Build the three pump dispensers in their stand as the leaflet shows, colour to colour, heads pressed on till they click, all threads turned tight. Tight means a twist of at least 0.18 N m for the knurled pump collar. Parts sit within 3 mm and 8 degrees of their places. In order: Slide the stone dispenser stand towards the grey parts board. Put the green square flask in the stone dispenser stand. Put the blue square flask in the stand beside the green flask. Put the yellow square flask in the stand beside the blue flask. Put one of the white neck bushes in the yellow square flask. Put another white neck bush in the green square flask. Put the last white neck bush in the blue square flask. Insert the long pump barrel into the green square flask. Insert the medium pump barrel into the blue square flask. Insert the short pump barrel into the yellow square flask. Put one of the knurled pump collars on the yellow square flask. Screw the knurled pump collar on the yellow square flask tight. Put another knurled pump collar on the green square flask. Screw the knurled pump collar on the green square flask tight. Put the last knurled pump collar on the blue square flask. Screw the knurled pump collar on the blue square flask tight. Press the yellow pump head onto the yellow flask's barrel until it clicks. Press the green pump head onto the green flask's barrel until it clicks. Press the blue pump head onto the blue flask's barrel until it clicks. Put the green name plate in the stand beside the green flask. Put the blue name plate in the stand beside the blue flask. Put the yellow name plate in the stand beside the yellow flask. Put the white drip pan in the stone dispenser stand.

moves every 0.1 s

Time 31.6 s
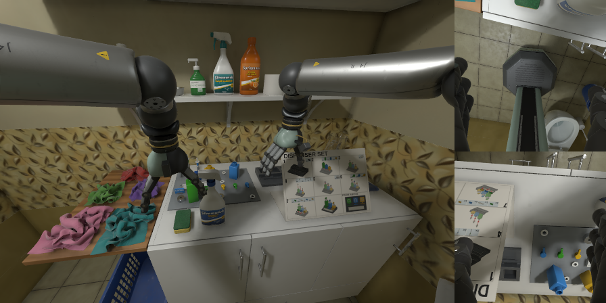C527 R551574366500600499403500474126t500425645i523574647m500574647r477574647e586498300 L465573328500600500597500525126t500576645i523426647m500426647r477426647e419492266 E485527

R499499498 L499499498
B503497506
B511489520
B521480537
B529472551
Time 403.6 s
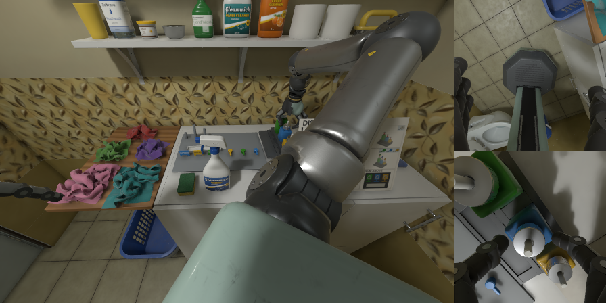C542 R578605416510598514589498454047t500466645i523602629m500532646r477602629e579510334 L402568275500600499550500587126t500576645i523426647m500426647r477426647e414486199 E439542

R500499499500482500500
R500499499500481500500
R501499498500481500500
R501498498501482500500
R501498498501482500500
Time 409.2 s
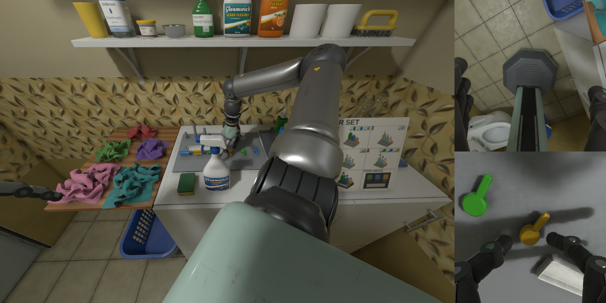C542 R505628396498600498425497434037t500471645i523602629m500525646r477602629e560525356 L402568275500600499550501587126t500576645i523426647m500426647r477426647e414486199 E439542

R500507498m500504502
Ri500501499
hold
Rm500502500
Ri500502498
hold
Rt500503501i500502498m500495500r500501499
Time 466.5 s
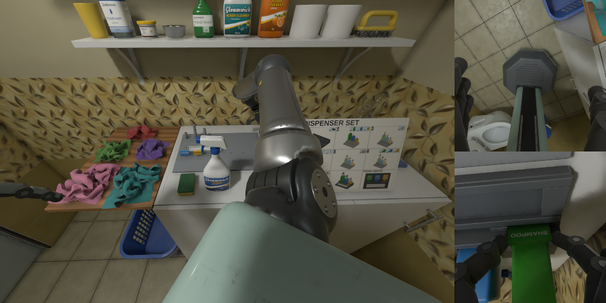C542 R563625434557582504495498600046t500466645i523587641m500530646r477587641e532531365 L402568275500600499550500587126t500576645i523426647m500426647r477426647e414486199 E439542

hold
hold
hold
hold
hold
R501498497
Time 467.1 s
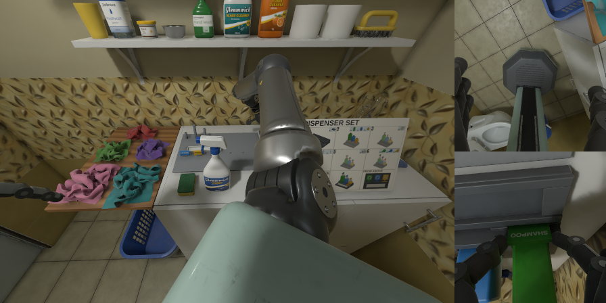C542 R563625434557582504495498600046t500466645i523587641m500530646r477587641e532531365 L402568275500600499550500587126t500576645i523426647m500426647r477426647e414486199 E439542

hold
hold
R501497498
R501496498
R502496498
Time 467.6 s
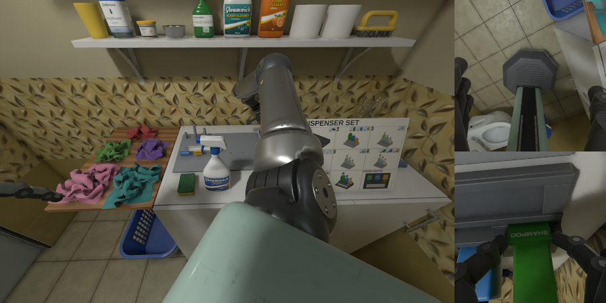C542 R564625434557582504495498600046t500466645i523587641m500530646r477587641e533530365 L402568275500600499550500587126t500576645i523426647m500426647r477426647e414486199 E439542

R503497498
hold
hold
hold
Rt500502500m500497500
Rt500501500m500499500
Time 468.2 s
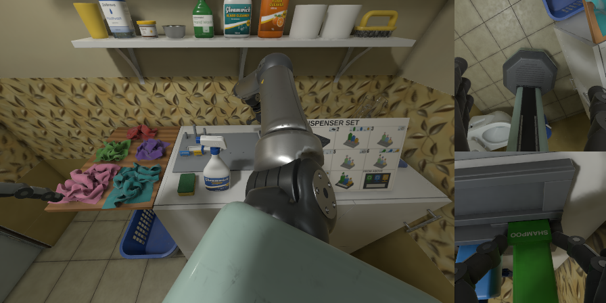C542 R564624434557582504495498600046t500466645i523587641m500531647r477587641e533530365 L402568275500600499550500587126t500576645i523426647m500426647r477426647e414486199 E439542

Rt500499500m500501500
Rt500499500
Rt500498500m500501500
Rt500498500m500501500
Rt500497500m500503500
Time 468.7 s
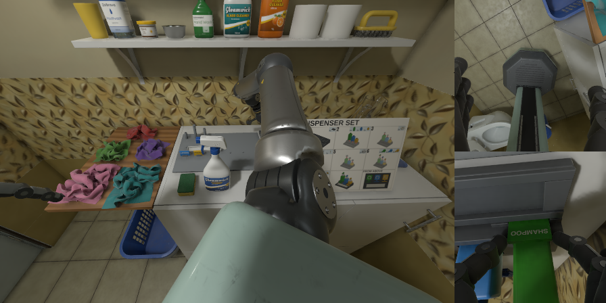C542 R564624434557582504495498600050t500465645i523587641m500532647r477587641e533530365 L402568275500600499550500587126t500576645i523426647m500426647r477426647e414486199 E439542

Ri500504498r500504498
Rt500499500i500509494r500510494
Ri500511492r500512492
R500493498500499501500i500510492m500501500r500509493
R499484498499498500500i500507494
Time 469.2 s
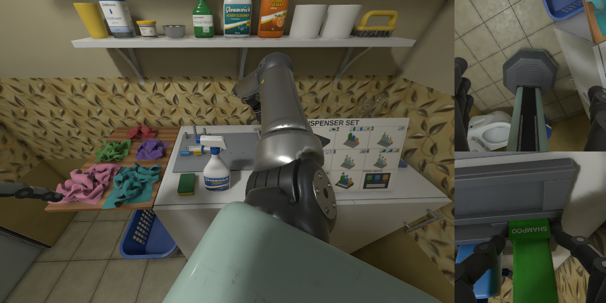C542 R564623434557582505494498600054t500463645i523597633m500535647r477598633e534529365 L402568275500600499550500587126t500576645i523426647m500426647r477426647e414486199 E439542

R495482495497494500500i500505496r500504496
R488489493495488500500
R485495492493484500500
R484497492492483500500
R484498492492484500500
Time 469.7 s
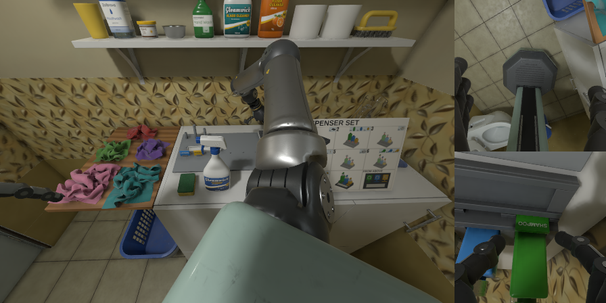C542 R558619432555583509472509596054t500463645i523603629m500535647r477598634e535522362 L402568275500600499550500587126t500576645i523426647m500426647r477426647e414486199 E439542

R484498492493484500500e493488496
R484497492493483500500e493488496
R484497492492483499500
R484497492492484500500
R484497492492484500500
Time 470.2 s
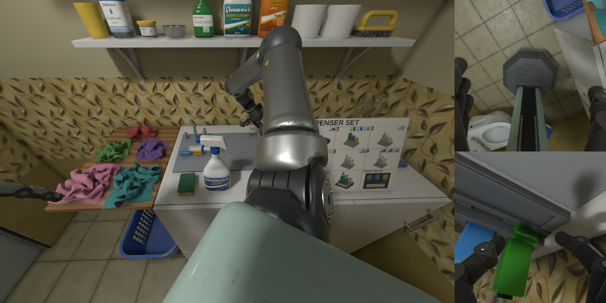C542 R550618429553584513446521582054t500463645i523603629m500535647r477598634e533516360 L402568275500600499550500587126t500576645i523426647m500426647r477426647e414486199 E439542

R485497492492483500500
R485497492492483500500
R485497492492484500500
R484498492492483500500
R483498493493483500500
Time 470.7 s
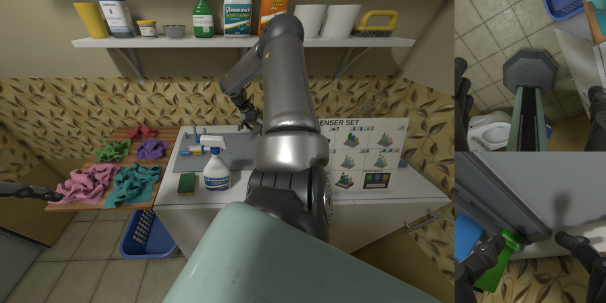C542 R540617425548586516422533553054t500463645i523603629m500535647r477598634e531511357 L402568275500600499550500587126t500576645i523426647m500426647r477426647e414486199 E439542

R484497492493484500500
R484497492492484500500
R484497493492483500500
R485497492492483500500
R485498492492484500500e491493496
